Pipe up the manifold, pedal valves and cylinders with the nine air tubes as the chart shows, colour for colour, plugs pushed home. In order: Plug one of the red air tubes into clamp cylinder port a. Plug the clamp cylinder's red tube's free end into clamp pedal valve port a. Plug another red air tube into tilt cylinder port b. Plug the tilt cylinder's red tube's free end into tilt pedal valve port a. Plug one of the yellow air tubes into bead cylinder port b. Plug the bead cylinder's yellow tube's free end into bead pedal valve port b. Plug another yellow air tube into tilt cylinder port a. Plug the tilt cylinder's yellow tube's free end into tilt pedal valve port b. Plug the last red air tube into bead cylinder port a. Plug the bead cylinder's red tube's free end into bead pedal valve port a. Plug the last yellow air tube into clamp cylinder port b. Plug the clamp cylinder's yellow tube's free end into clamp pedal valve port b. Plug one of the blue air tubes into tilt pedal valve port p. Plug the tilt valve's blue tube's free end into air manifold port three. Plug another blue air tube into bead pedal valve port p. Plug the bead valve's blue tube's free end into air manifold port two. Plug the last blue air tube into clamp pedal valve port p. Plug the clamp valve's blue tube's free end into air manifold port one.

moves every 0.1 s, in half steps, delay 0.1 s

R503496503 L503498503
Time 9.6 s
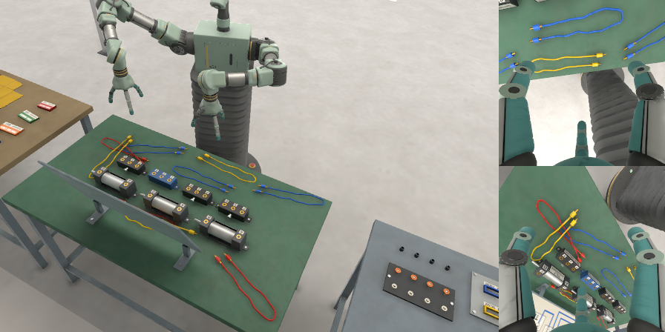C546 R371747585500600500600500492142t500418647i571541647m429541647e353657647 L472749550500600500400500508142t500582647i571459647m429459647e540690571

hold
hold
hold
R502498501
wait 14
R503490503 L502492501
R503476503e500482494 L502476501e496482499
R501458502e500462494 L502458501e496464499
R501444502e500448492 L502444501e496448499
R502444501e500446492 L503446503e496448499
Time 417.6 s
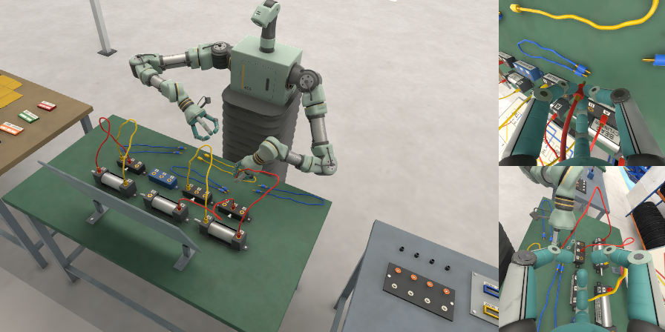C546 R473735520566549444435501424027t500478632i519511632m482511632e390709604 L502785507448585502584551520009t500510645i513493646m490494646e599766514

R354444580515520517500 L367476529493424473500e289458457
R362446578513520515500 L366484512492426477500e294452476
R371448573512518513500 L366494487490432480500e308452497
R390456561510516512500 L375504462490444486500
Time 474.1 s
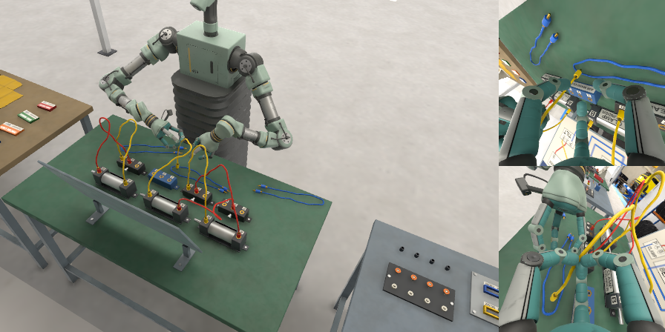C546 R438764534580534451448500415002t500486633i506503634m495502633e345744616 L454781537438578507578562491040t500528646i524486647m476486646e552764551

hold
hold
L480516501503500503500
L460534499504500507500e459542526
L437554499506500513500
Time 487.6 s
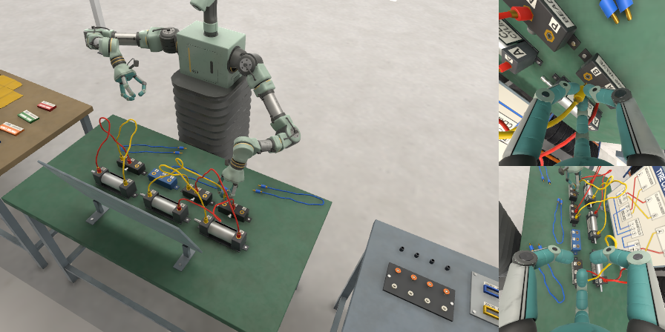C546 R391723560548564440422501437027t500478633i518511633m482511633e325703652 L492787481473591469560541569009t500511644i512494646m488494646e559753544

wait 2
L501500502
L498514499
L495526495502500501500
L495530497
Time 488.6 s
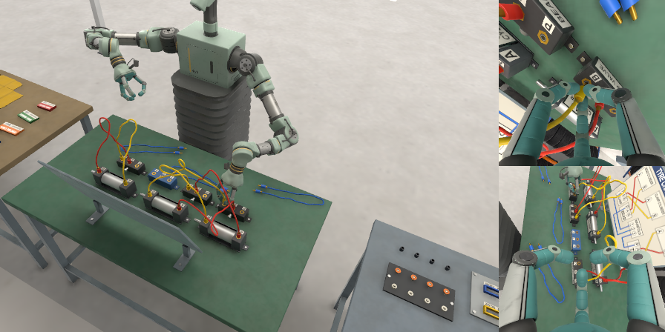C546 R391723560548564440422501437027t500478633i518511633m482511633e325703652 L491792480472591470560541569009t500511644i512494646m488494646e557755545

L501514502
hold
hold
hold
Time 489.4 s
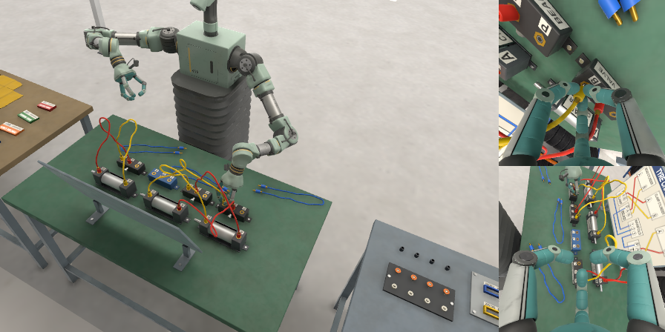C546 R391723560548564440422501437027t500478633i518511633m482511633e325703652 L491794480472591470560541569009t500511644i512494646m488494646e557756546

L503518503
L503524503
L503524503
L505528503
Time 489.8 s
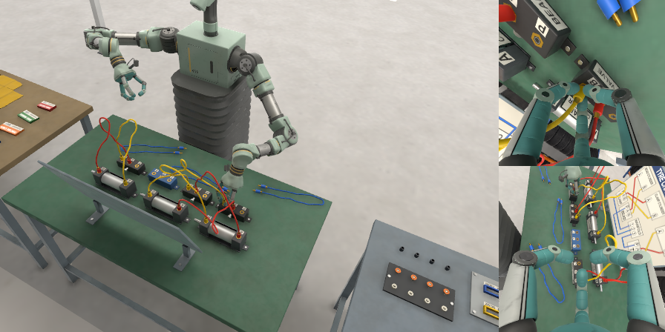C546 R391722560548564440422501437027t500478633i518511633m482511633e325703652 L491795480472591469560541569009t500510644i512494646m488493646e557757546

L505532503
L505534503
L505534503
hold
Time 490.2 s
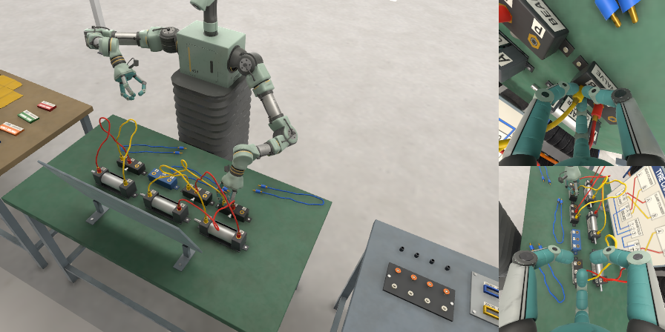C546 R391722561548564440422501437027t500478633i518511633m482511633e325703652 L492797480472591469559542569008t500509642i512493646m488492646e557758547

hold
hold
hold
hold
L502514501t500482490i468519473m532520474
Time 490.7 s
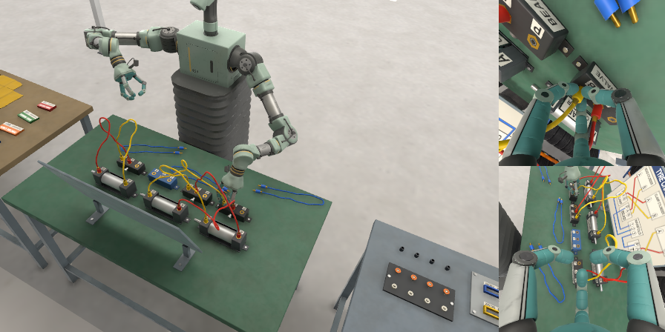C546 R391722561548564440422501437027t500478633i518511633m482511633e325703651 L492797481471590468559543568008t500508641i512493646m488492646e557758548

L502502501t500491495i477514483m523515483e493502496
L502500501t500507502i496503496m504504496
L503496503t500519504i511494500m490495500
L511478511t500520505i513493501m487493501
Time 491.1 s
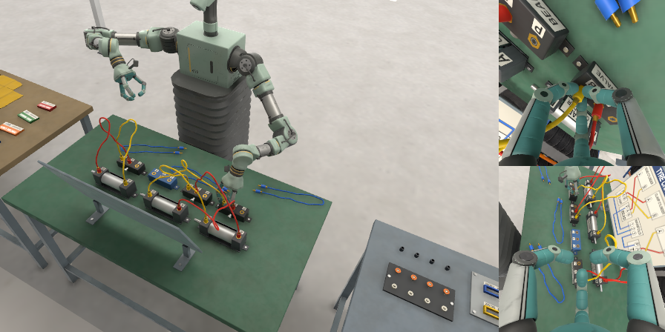C546 R391723560548564441422501437027t500478633i518511633m482511633e325703651 L492797480472591470559541569011t500510642i513493646m487492645e557758547

L520454521t500523506i513492501m486492501
L540428539t500521506i506496501m489494501
L557410557t500515503m492496501
L573402577498500499500t500499500i499500500e601420526
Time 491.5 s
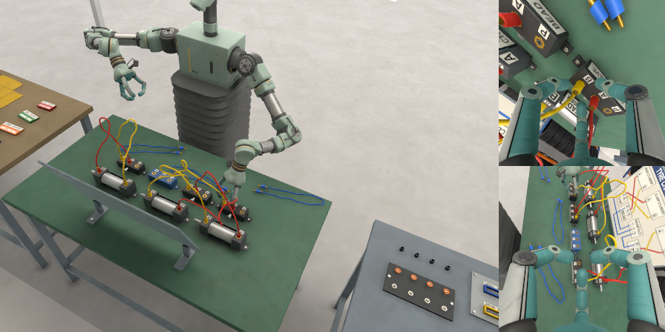C546 R391723560548564440422501437027t500478633i518511633m482511633e325703652 L494792483472591470560541569044t500532647i525486646m475485646e561755547

L582404594498502499500t500493499i499501500e615404541
L578400603500506500500m502502500e615386547
R501498502 L568394602500516500500m504503500e608368545
L537394581502536501500m505503500e576382527
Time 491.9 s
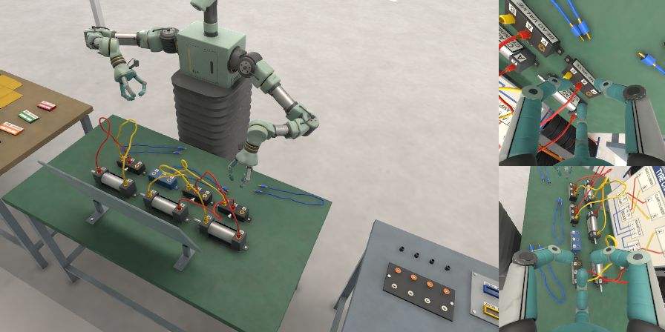C546 R391722560548564440422501437027t500478633i518511633m482511633e325703652 L507775497472591469560542568044t500529647i524486647m472484647e578740553

L505404555502558501500t500499500e537410500
L478420525504574505500e499454475
L461436502502580508500e474492459
L454446490499582513500e458518452
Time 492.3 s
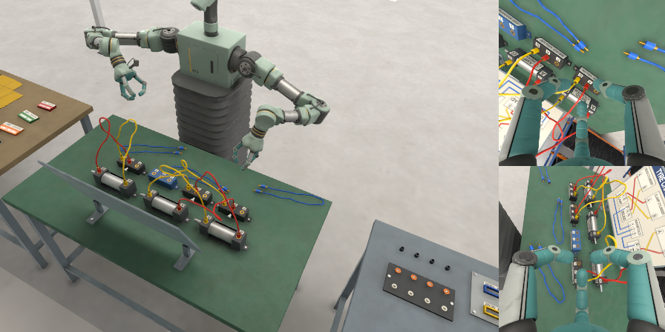C546 R391722560548564440422501437027t500478633i518511633m482511633e325703652 L509762506465591477575542552040t500528647i524486647m475486647e587725555

L451452487496582516500e448532448
L453456488495576518500
L458460489492566517500
L464466491494552514500
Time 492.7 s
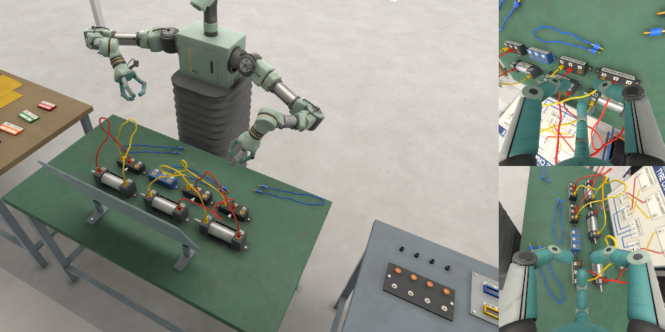C546 R391723560548564441422501437027t500478633i518511633m482511633e325703652 L500754504451587497587549511040t500528647i524486647m476486647e581728548

L474474495495540512500
L483484498496524509500
hold
L499496502499504502500
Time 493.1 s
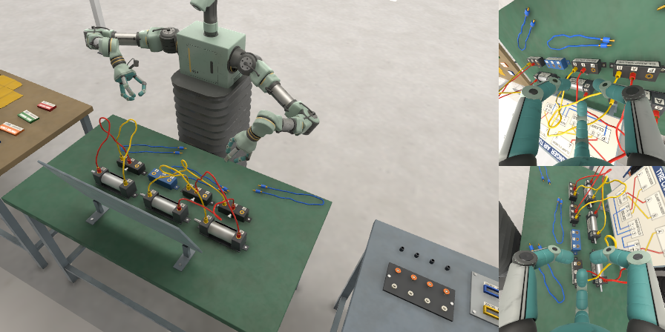C546 R391722560548564440422501437027t500478633i518511633m482511633e325703652 L496750503446584505584554493040t500528647i524486647m476486647e575730543

hold
L501498502
hold
B500499500
B498493500
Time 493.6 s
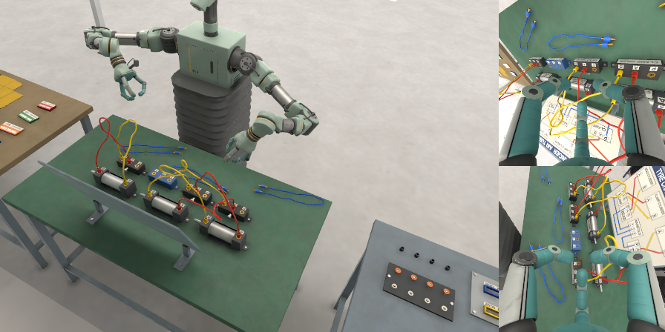C546 R391722560548564440422501437027t500478633i518511633m482511633e325703652 L496750503446584506583555491040t500528647i524486647m476486647e575730542

B495481500
B492468500
B489456500
B486447500
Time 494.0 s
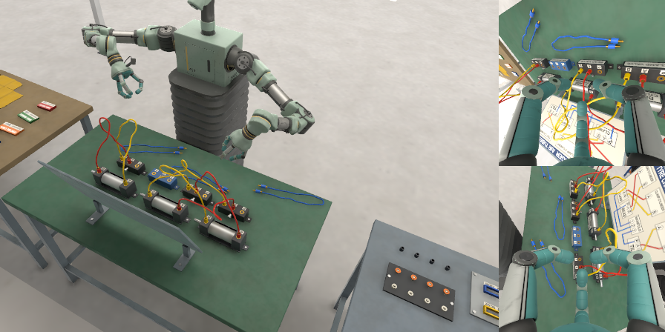C546 R387722564548565441422500437027t500478633i518511633m482511633e319703657 L491751507445583506583555491040t500528647i524486647m476486647e569730547

B484442500
B484441500
B485443501
B486449501
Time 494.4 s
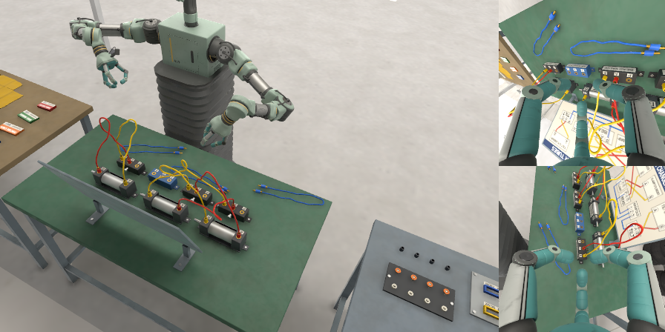C546 R363722584548564440422501437027t500478633i518511633m482511633e300703674 L468749527446584506583554491040t500528647i524486647m476486647e550730564

B489458500
B492468499
B495481500
hold
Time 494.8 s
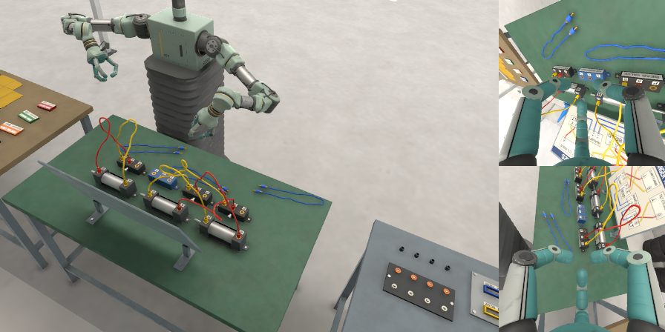C546 R350723595549564440422501437027t500478633i518511633m482511633e286703685 L455750538446584506583554491040t500528647i524486647m476486647e536730576

hold
hold
hold
hold
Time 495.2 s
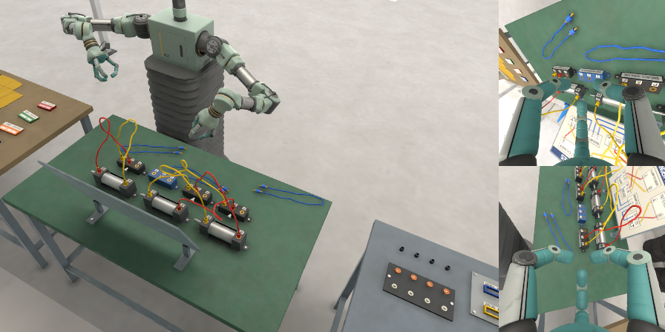C546 R352722594548564441422501437027t500478633i518511633m482511633e285703686 L456750537446584506583555491040t500528647i524486647m476486647e535730578

hold
hold
hold
hold
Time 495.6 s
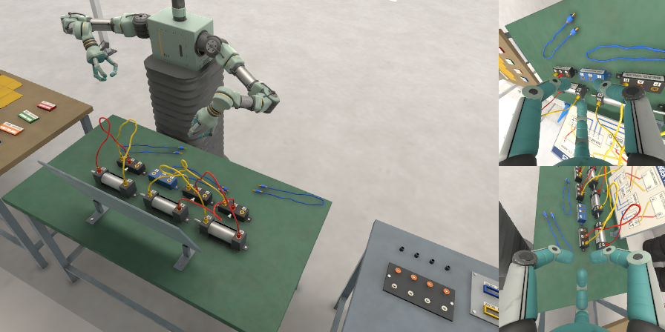C546 R350722596548564440422501437027t500478633i518511633m482511633e285703687 L455750538446584506583554491040t500528647i524486647m476486647e535730578

R521510492505494511500
R537526484508488523500
R559544473516480537500
R575560463522474548500
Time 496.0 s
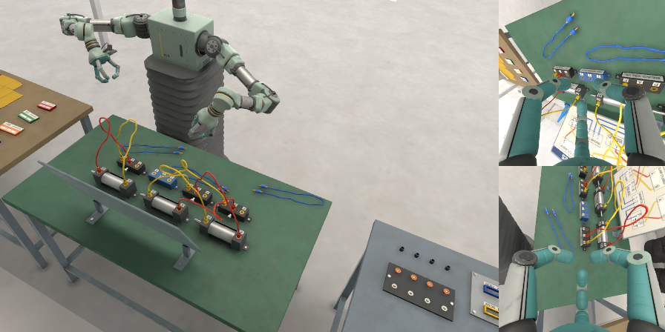C546 R353724594547567443424499435027t500478633i518511633m482511633e285702682 L456750538446584506583555491040t500528647i524486647m476486647e535730578

R591578454528468555500
R598592450531464560500
R601606451532462557500
R595616455533460553500
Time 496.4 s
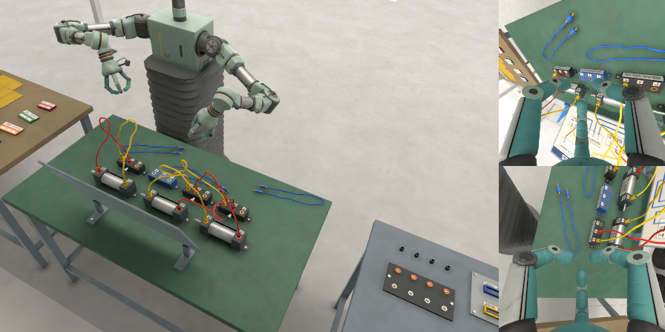C546 R367738587532587463440489421027t500478633i518511633m482511633e291698654 L456750538446584506583555491040t500528647i524486647m476486647e535730578

R589626461532462547500
R581634463530464541500
R576638467531466537500
R570640468529468531500
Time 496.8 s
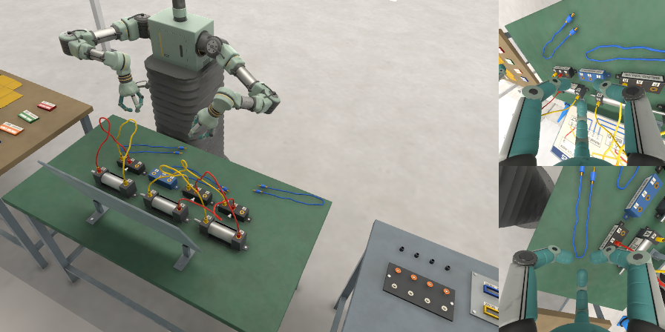C546 R380756581516597482458490410027t500478633i518511633m482511633e308696625 L456750538446584506583555491040t500528647i524486647m476486647e535730578

R557634474525474524500
R541622482517480518500
R523602492
R510578499504494505500
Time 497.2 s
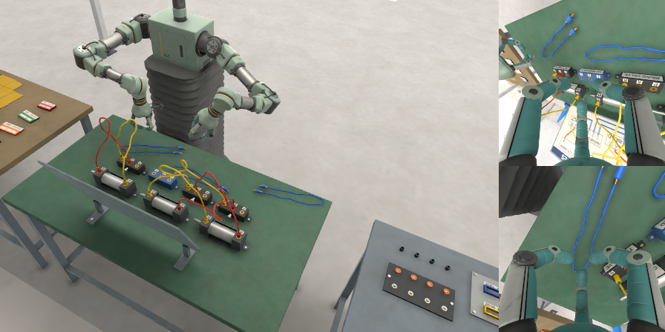C546 R390780576501600499474500403027t500478633i518511633m482511633e327704609 L456750538446584506583555491040t500528647i524486647m476486647e535730578

R502548501
hold
hold
hold
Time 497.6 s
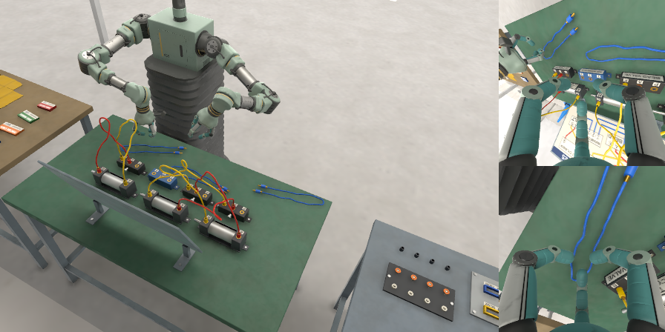C546 R390788576500600500476500403027t500478633i518511633m482511633e331709607 L456750538446584506583555491040t500528647i524486647m476486647e535730578

hold
hold
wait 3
R497496505
R495496505
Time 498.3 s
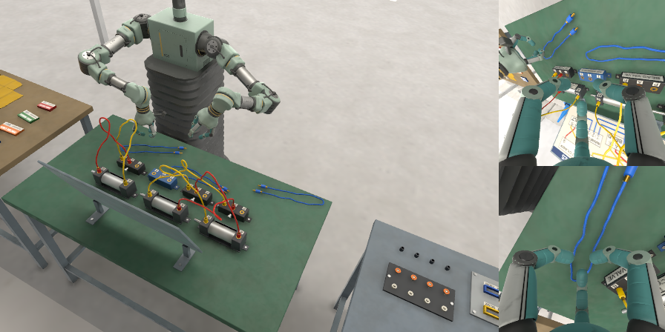C546 R390789576500600500476500403027t500478633i518511633m482511633e331710607 L456750538446584506583555491040t500528647i524486647m476486647e535730578

hold
hold
R499498502
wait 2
R497522505500502500500
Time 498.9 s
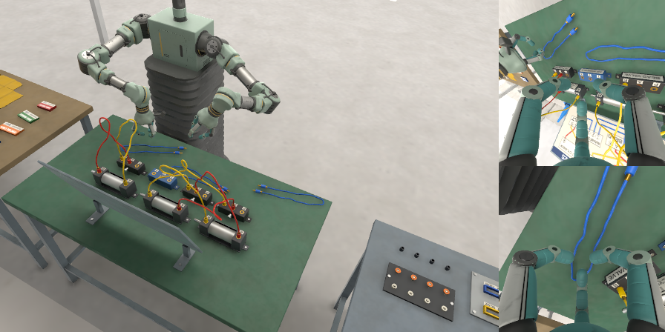C546 R390788576500600500476500403027t500478633i518511633m482511633e330709608 L456750538446584506583555491040t500528647i524486647m476486647e535730578

R493548506500504500500
R491570507
R491578505500506500500
R493574504e505560511
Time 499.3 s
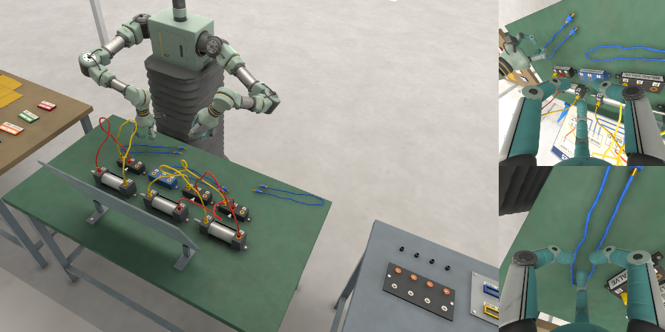C546 R389793577500600500475500403027t500478633i518511633m482511633e330713608 L456750538446584506583555491040t500528647i524486647m476486647e535730578

R495568504
R497558505
R499550504
R499534504
